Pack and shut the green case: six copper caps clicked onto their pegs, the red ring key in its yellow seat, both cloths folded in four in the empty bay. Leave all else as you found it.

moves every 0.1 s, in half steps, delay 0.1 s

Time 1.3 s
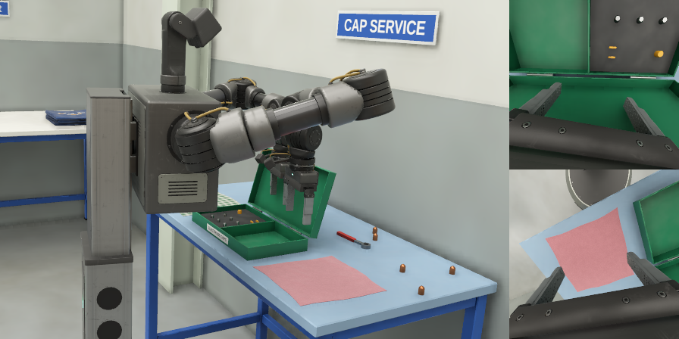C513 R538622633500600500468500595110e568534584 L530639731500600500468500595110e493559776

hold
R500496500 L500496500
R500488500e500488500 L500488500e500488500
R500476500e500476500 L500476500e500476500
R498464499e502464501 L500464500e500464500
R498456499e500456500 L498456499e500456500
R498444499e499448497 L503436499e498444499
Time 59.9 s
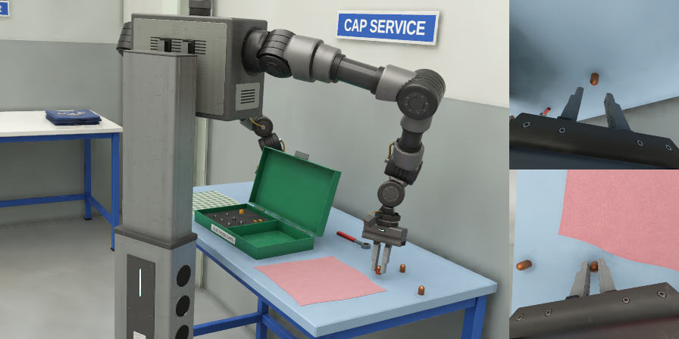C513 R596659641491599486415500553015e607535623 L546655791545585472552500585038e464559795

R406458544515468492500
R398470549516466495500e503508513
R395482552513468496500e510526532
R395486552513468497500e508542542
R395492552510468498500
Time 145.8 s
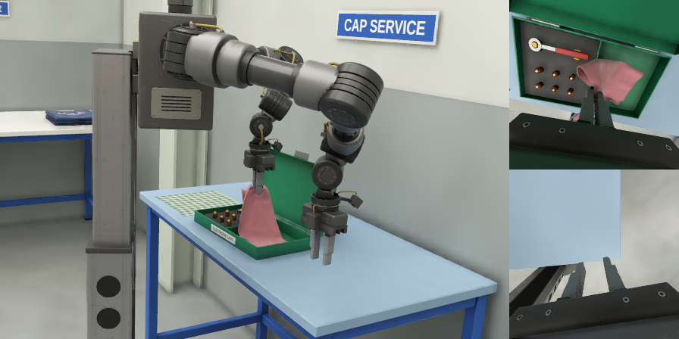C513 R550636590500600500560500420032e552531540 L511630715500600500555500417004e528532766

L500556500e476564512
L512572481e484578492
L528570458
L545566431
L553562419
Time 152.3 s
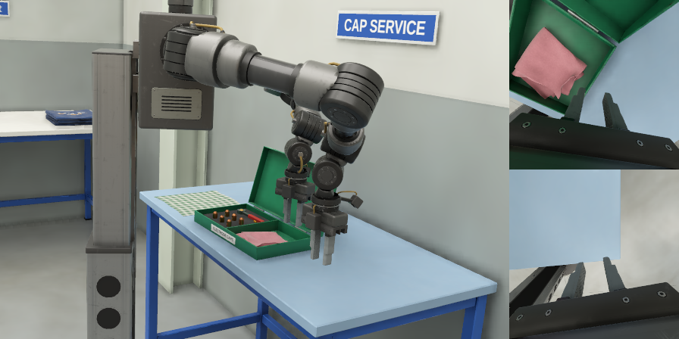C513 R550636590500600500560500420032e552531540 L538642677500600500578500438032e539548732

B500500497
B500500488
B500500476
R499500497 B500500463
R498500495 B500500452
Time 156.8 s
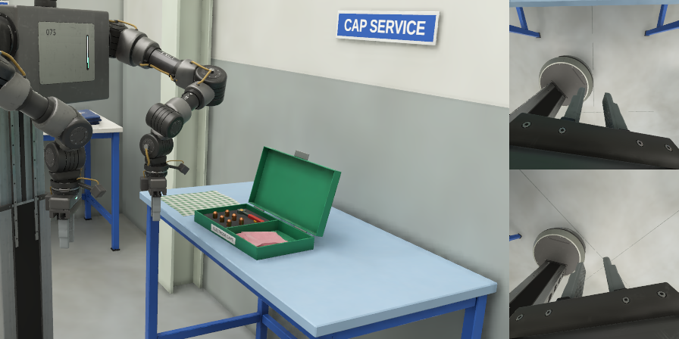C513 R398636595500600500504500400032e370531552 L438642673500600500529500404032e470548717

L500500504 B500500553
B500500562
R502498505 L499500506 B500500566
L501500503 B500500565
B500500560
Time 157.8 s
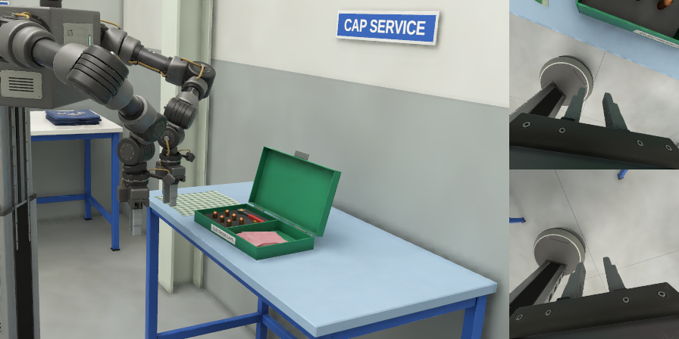C513 R433635622500600500539500408032e422531572 L442642710500600500561500421032e457548762

L500500496 B509500520
B513500532
B517500542
R504500506 L504502506 B521501551
R502500505 B525501560
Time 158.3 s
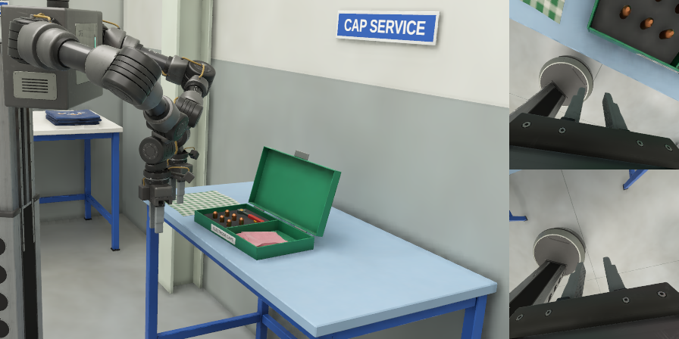C513 R448636632500600500549500413032e439531580 L447642720500600500569500428032e456548772

L499500502 B528501566
B529502571
B530502576
B532502577
B532502578
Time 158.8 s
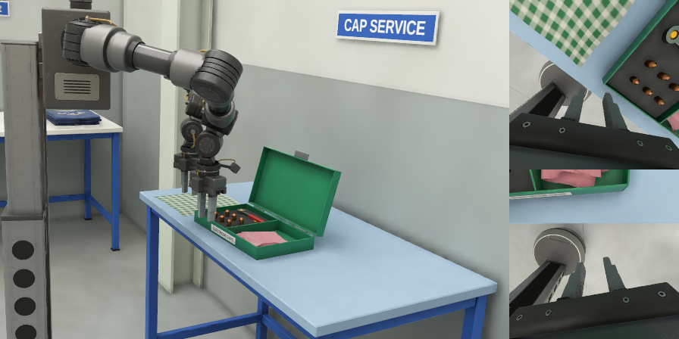C513 R479636663500600500571500429032e482531609 L455642747500600500586500449032e449548799

B531502577
L497498501500498500500 B531502575
L498498499 B529502570
L500500500500500500500 B526502563
B523501555
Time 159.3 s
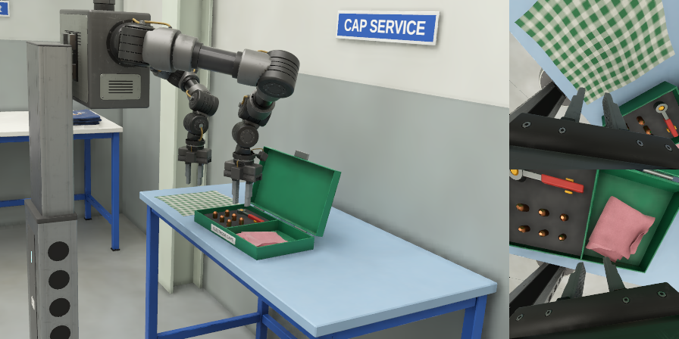C513 R501636703500600500587500451032e520531653 L454642778500600500597500475032e434548826

B519501546
B514501536
B511501527
L499498497 B506500515
R500500496 L502498496
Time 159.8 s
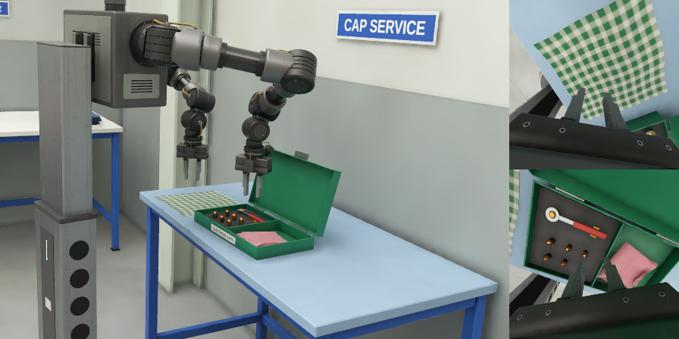C513 R507636726500600500594500465032e535531683 L451642793500600500599500489032e422548839

hold
hold
hold
hold
hold
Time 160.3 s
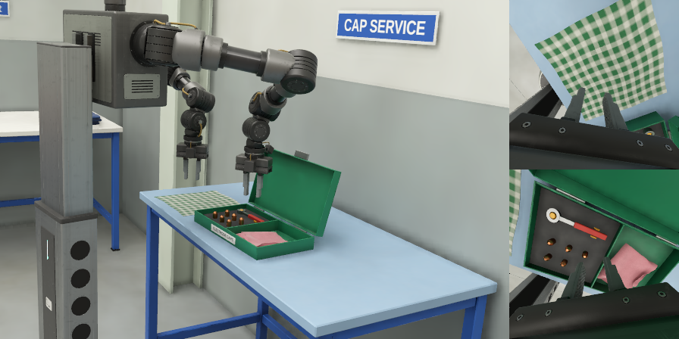C513 R507636725500600500594500465032e536531684 L451642792500600500599500489032e422548839

R490498524497492501500 L511498522500492500500
R480496548497484501500 L523500543500484500500
R468502576497474501500 L533510567500474500500
R460512592495468502500 L538522580499468502500
R450520598495464502500 L539528587499462502500
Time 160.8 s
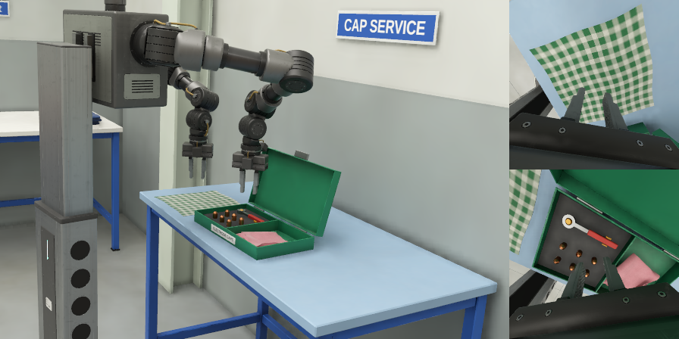C513 R503636736499600498597501477032e534532694 L456643801500600500600500502032e420547842

R446520596496462500500 L540530588500462500500
R447518594497462501500e452510612 L540526588500462500500
R449518595499462502500 L541522586500462500500
R460520601500462500500 L542518584500464500500
R471524604502462501500 L544520581502466501500
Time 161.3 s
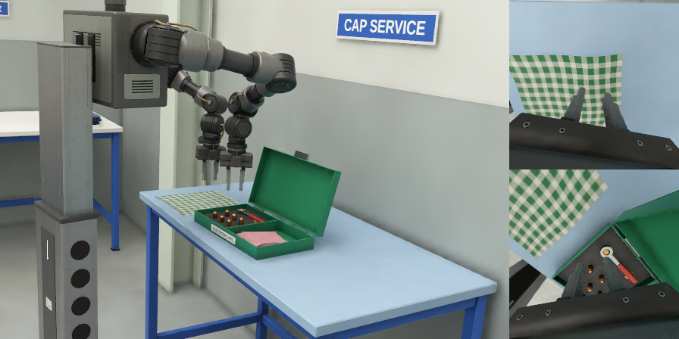C513 R490641760499600495600501510032e523536723 L466650823499600499594502534032e418549843

R494528605504462502500 L536526566502472501500
R515532602504462502500 L526530545501480498500
R534534596506464501500 L514520521
R542538589506466501500 L505508507
R540540567506474501500
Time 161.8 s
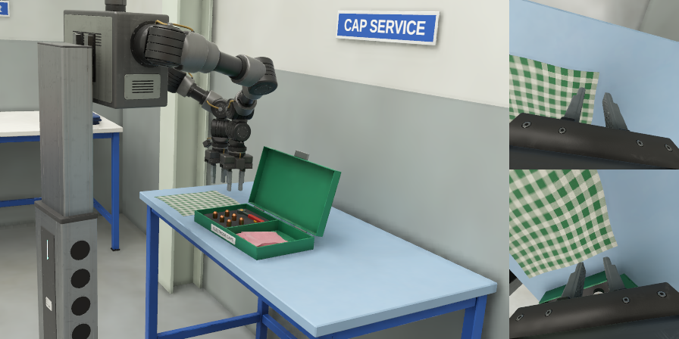C513 R492649785499600497591502541032e508540741 L473655836499600499586502550032e422553837

R530538547504484500500
R519526523503492499500
hold
hold
hold
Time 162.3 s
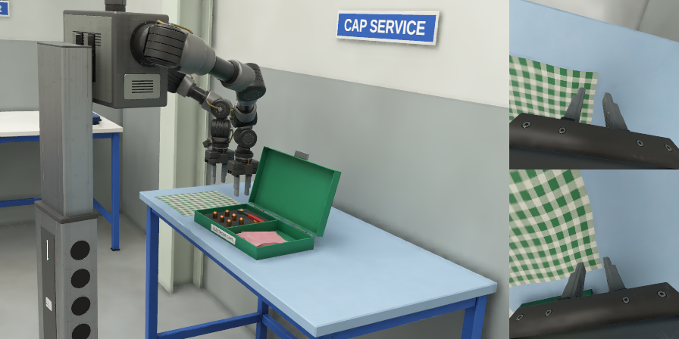C513 R497655794499600498586502551032e499546747 L473655836499600499586501550032e422553837

hold
hold
R499520497 L497518496499498502500
R497536496500498500500e484538492 L493536492
R498544495e479548494 L491544491500498500500
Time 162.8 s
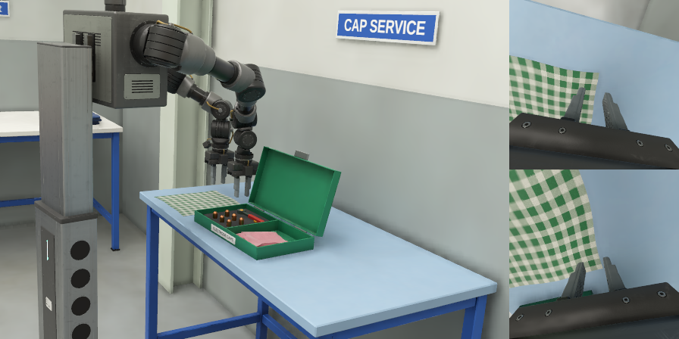C513 R497658794499600499586501551032e499547747 L472657835499600499586502551032e422554836

R499538497500498500500 L494538495
R498532499 L497530496
R496522500500500500492 L498522499500500500492
R498512499 L498512499
R497504496502500501485 L497506496500500500486
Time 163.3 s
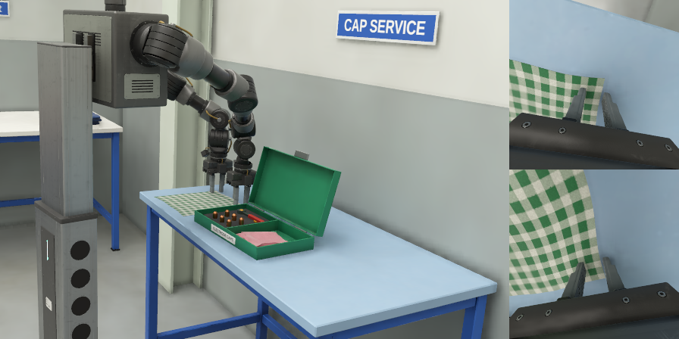C513 R497665793499600499586502551025e494556747 L471665834499600499586502551024e423559831

R497504496 L496502495
R497504496500500500492 L495504497500500500492
R495504497498500499492 L494504499500500500492
R497504496500500500495 L494504499
R496504495500500500500 L494504499502500501495
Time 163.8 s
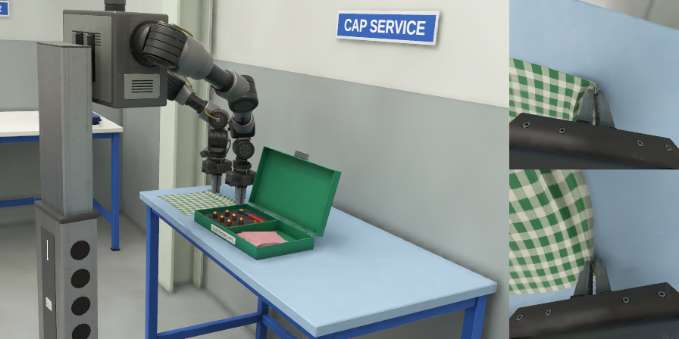C513 R496665793499600499586502552003e494556746 L470665834499600499586501551006e422560832

R497504496 L494504499
R496504495 L494504499
R496504495 L492504498
hold
R497504496
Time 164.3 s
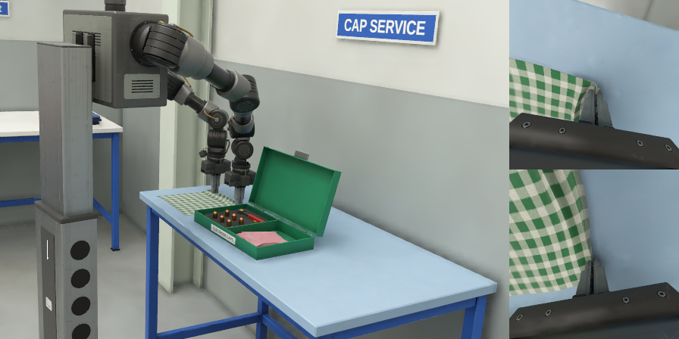C513 R495665792499600500586501552002e495556746 L469665833499600499586501551002e421560833

hold
hold
L497504501
R490492493 L488492496499500502500
R477468484 L475468487e477474540
R461442475 L459444479
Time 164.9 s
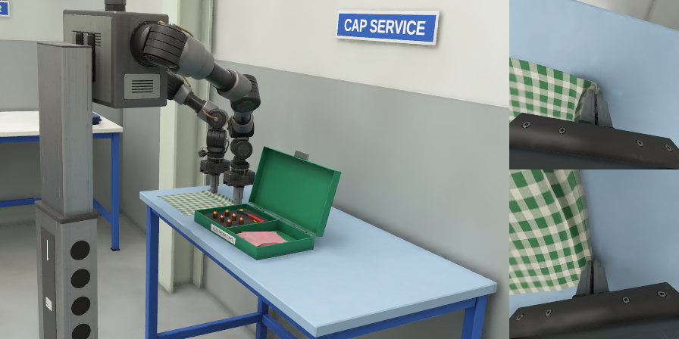C513 R493665791499600499586502552002e496555745 L468664832498600499586502551002e420560834

R444424465 L442426468
R430424457 L429424459
R423430454 L423426454
R417452451 L417450451
R411480445 L412478448500500500500e453498530
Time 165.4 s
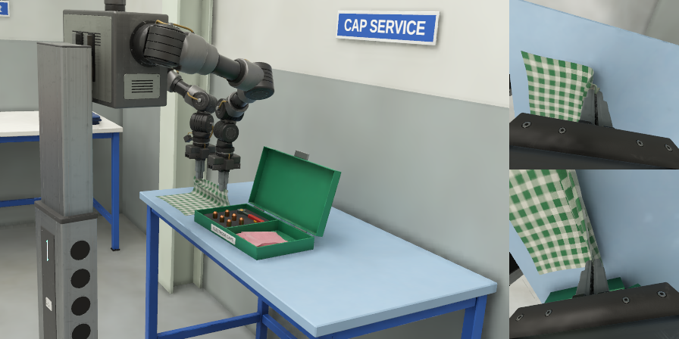C513 R478647782499600500586501552002e507544741 L453647823499600499586501551002e408551849

R411512445498500499500 L410514447e458520517
R414540449 L414542449500500500500e459538506
R423558454501500498500 L424558455
R435564460 L434562462501500498500
R446562465 L447560468
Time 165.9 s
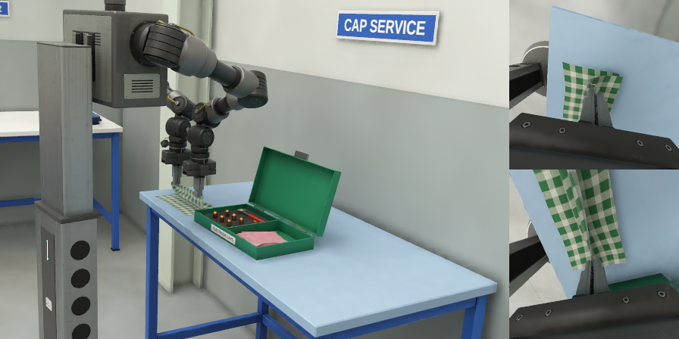C513 R457654770500600500586500551002e502551742 L432654811499600500586501551002e398557853

R459556475 L458556476
R472540484500500500516 L472540484500500500516
R485522490 L484522492
R494508495 L493506496
R495502497 L496502498
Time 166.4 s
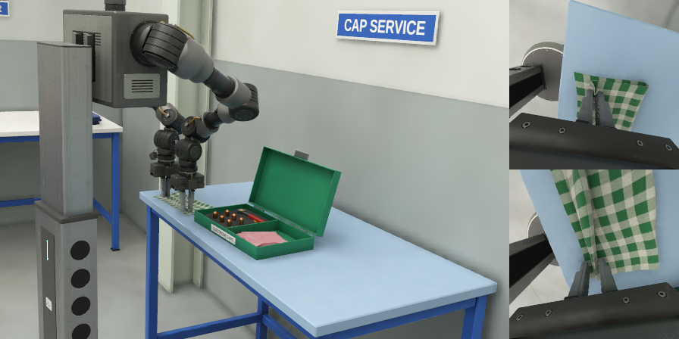C513 R449664765500600500586500552018e496562741 L424664807500600500586500551013e392566851

R489500495 L490500493
R481500488 L480500487
R472498484 L471498483
R465496480 L465496480
R469486482 L471486483
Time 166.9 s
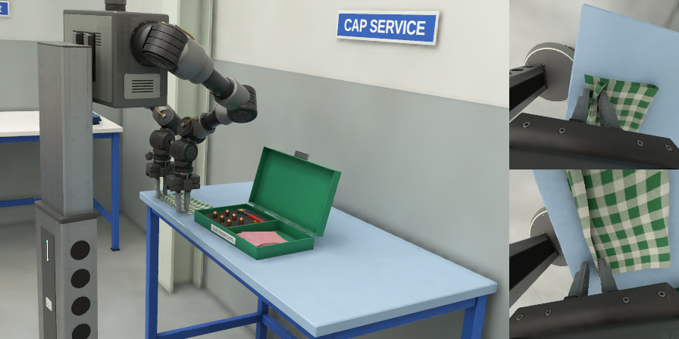C513 R445664762500600500586500551018e494563741 L420664804500600500586500552018e390567851

R478468486 L480470487e505486507
R490460493500506500538 L490454493498500499514
R497466496500516500500 L498444499
R504474497500526500500 L502446519498500499500
R507476495499534502500 L503456547
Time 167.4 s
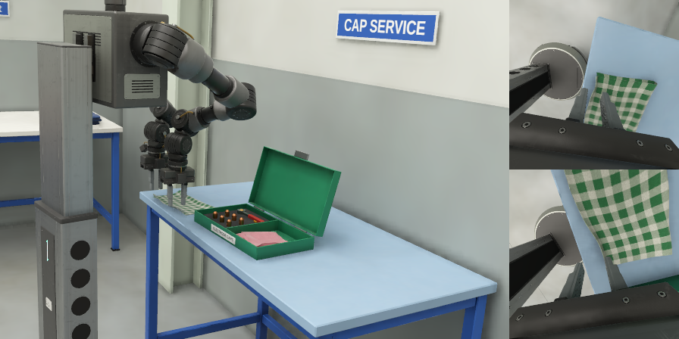C513 R441657760500600500589500545044e494562743 L416654802501600499586500551030e390563853

R512478495499538502500 L502466562
R516482495499540502500 L501472559501500503500
R520486492499540502500 L501480541
R523490489499542502500 L502490521502500501500
R526492489500542500500
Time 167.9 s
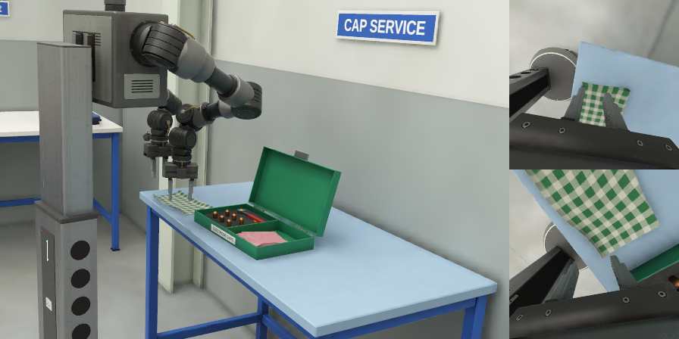C513 R445652759498600500599502514056e499560740 L417647815500600499586500551032e384554860

R523492489500540500500
R522490493499540502500
R521488498499540502500
R521488504499540502500
R520490510500540500500e514490491
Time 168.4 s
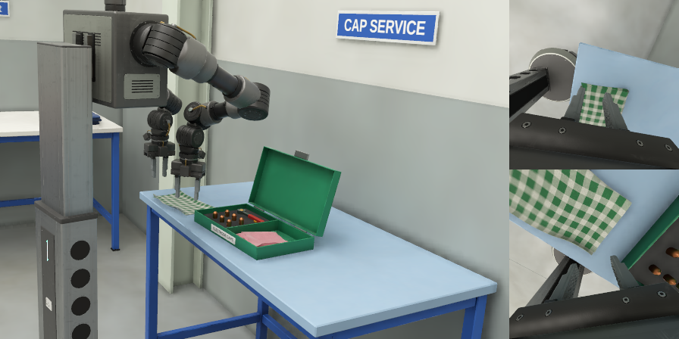C513 R451650757497600500598503478056e505560734 L417647815500600500586500551032e384554860

R519496516500542500500e510492494
R517500520502540501500
R516504522502540501500
R519506521502540501500
R517508520502540501500
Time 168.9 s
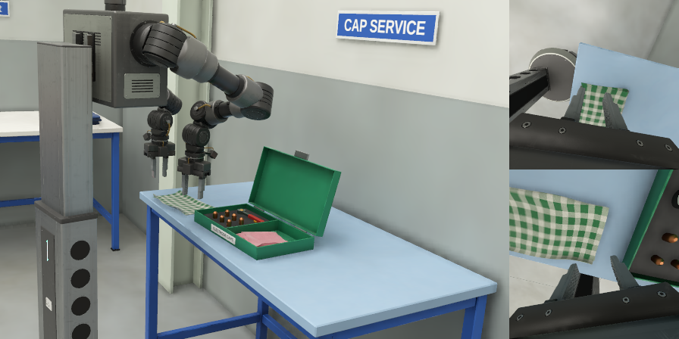C513 R455650761497600502584504446056e507559732 L417647815500600500586500551032e384553860

R517508520502542501500
R516512517500540500500
R514514516500540500500
R512518515502536501500
R510520512502528501500
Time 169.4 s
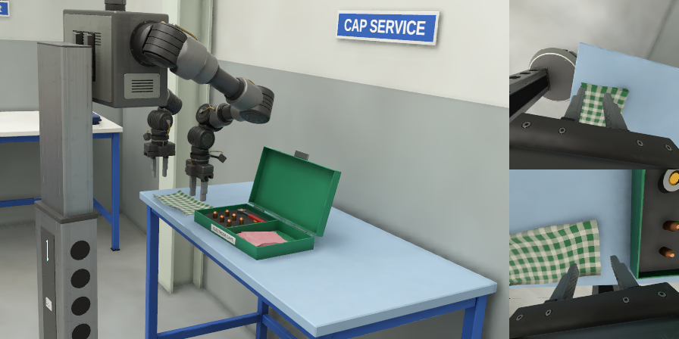C513 R459652766497600503560504420056e507562730 L417647815500600500586500551032e384553860

R505518507502518501500
hold
R502502501500502500500
R500500500
hold
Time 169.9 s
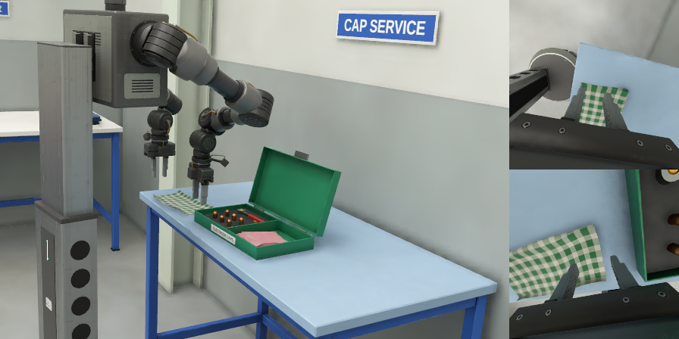C513 R461655767497600504551505414056e506564728 L417647815500600500586500551032e384553860

R500502500
R496518503
R490534506500498500500
R490542506
R493538505500496500500
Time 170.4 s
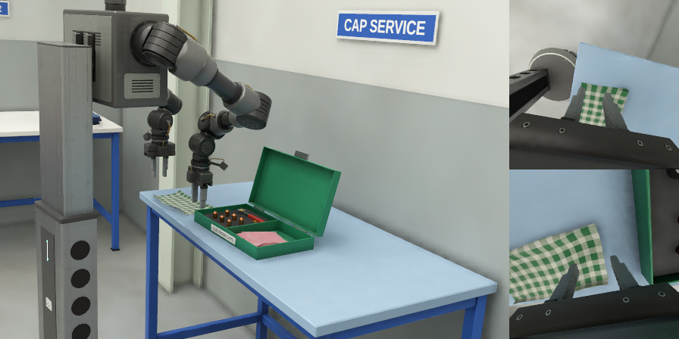C513 R459660768497600504552505415056e505566729 L417647815500600500586500551032e384553860

R496530503
R498522499500500500491
R500512500
R499504502503500499484
R497502505
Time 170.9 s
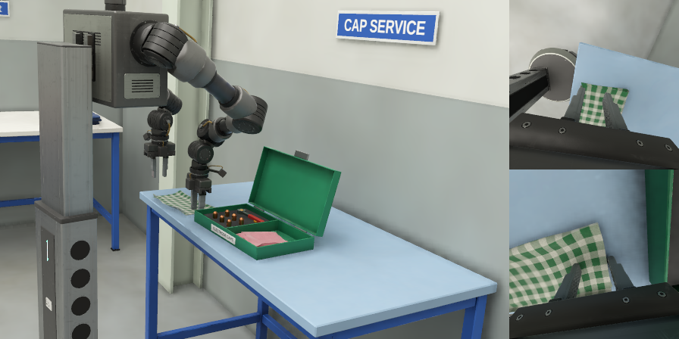C513 R459665768498600503552504415041e502570729 L417647815500600500586500551032e384553860

R494504508500500500490
R493504510
R494502508500500500490
R495504506502500501490
R496504507500500500491
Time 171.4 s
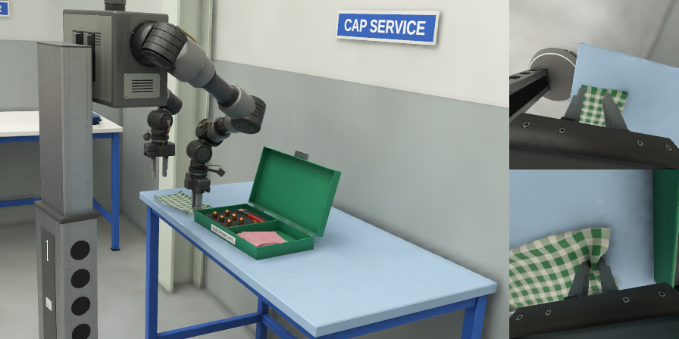C513 R458665770498600504553505415018e501570730 L417647815500600500586500551032e384554860

R496504507500500500491
R495504509500500500495
R494504508500500500495
R494506508
R495506506
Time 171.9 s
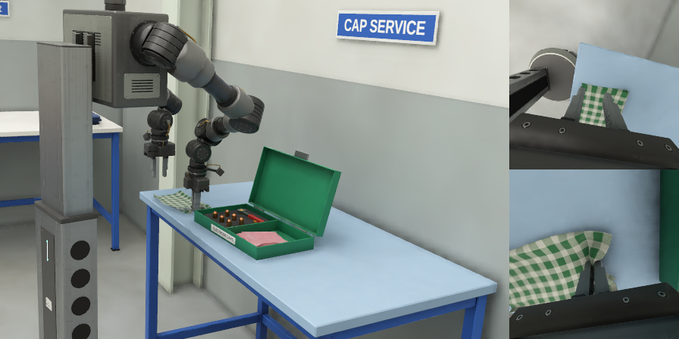C513 R457665772498600505553505415004e499570731 L417647815500600500586500551032e384554860

hold
R499506502499500502490
R500500500
R499480502496500498500
R495452506496500495500
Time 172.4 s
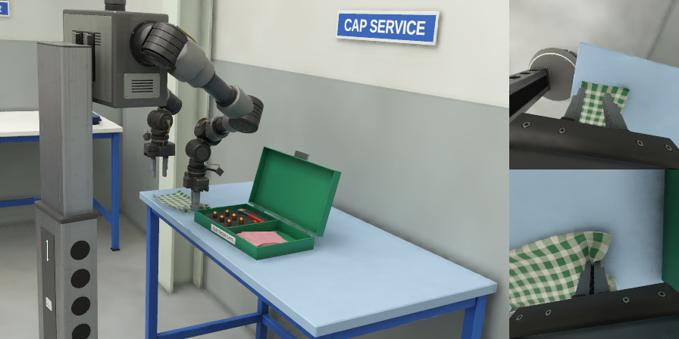C513 R456665773497600504553505415003e499570732 L417647815500600500586500551032e384554860

R490422515494500495500e500440549
R486408522493500496500e498410569
R485418524e495406567
R486438522e493426548
R491464513e493456528
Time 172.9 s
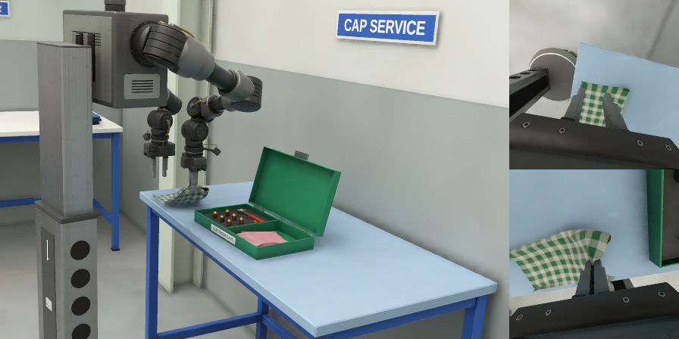C513 R453647777500600500553500415003e498555743 L417647815500600500586500551032e384554860

hold
hold
hold
hold
R501472498499500502500e509474505
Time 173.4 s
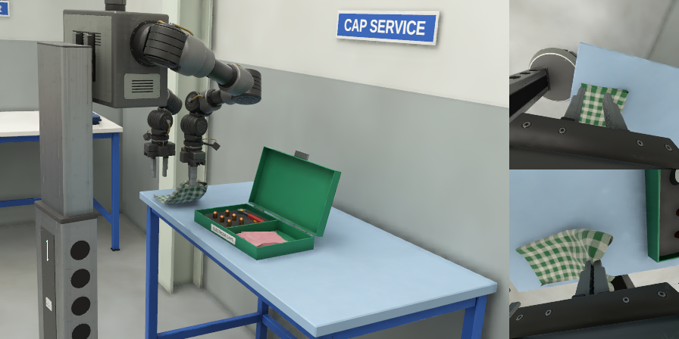C513 R453644778500600500553500415003e497550747 L417647815500600500586500551032e384554860

R502440496e516438513
R505410496497498505500e520402517
R505394491495496506500e524392510
R509384487495496506500e528396498
R513384480495496506500e530392490
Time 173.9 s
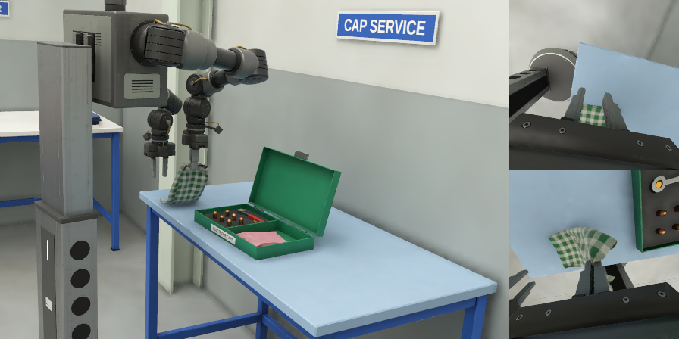C513 R453625777497600498554500416003e501534749 L417647815500600500586500551032e384554860

R523392469493498510500e534392473
R534398456492500512500e550404451
R545406442492500512500e562422431
R555422432493500510500e564442418
R564440423494498508500e562454410
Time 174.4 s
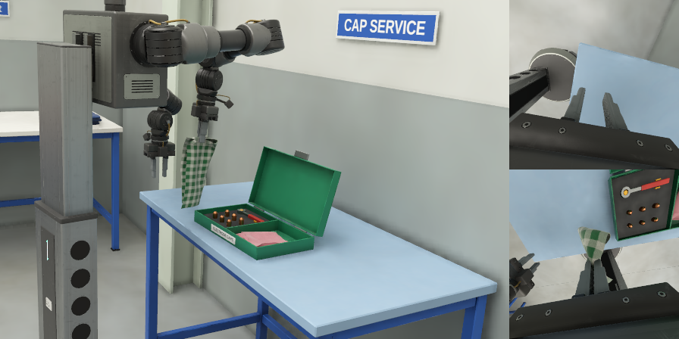C513 R461600767490599493555500416003e512510740 L417647815500600500586500551032e384554860

R569460418494500508500
R574478412
R577492411
R578500410
R578500410e540494383
